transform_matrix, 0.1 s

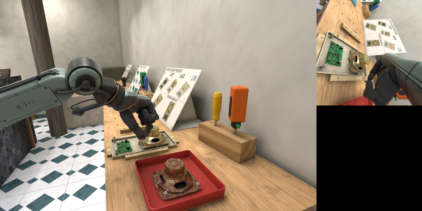R 490 182 84, 47 -8 -88, 35 93 10, 0, tips 22 45 128, 25 67 131, 8 54 76, -14 52 67. Base. Camera 514 -307 310, 1 97 -26, 100 -2 -4
matrix: -0.812 0.348 0.469 0.490 0.353 0.932 -0.081 0.182 -0.465 0.100 -0.880 0.084; gripper: 0.000; thumb: 0.022 0.045 0.128; index: 0.025 0.067 0.131; middle: 0.008 0.054 0.076; ring: -0.014 0.052 0.067
base: 0.000 0.000 0.000

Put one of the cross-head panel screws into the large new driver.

matrix: -0.805 0.356 0.474 0.471 0.363 0.928 -0.080 0.226 -0.469 0.107 -0.877 0.088; thumb: 0.023 0.050 0.126; index: 0.026 0.062 0.128; ring: -0.013 0.052 0.067
